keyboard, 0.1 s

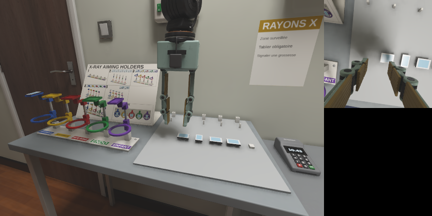R 47 191 479, -2 100 0, 96 2 -27, 52. Camera 284, 0 31 95, 100 1 0

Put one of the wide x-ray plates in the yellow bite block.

> d6 f6 s1
